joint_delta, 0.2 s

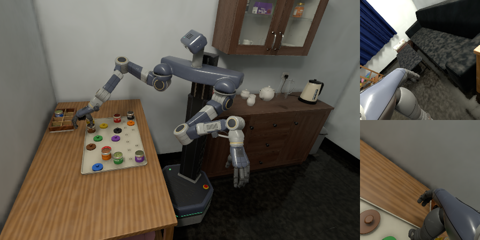R joints 75 101 -109 95 56 -57 83, 504 -488 99, 5 -5 -100, 68 -73 8, 65, tips 15 7 125, 24 87 126, 6 87 126, -10 40 66, -21 39 60. L joints -20 61 66 116 -46 -94 -36, 421 415 146, 0 -1 -100, -77 -64 0, 96, tips 15 12 123, 21 -106 124, 4 -106 125, -13 -107 122, -28 -104 102. Torso joints 518. Base. Camera 1164 498 817, -77 -39 -50, -50 86 9

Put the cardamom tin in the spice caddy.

R448499509537497453544501t500500500i500500500m500500500r500500500l500500500 B500500500
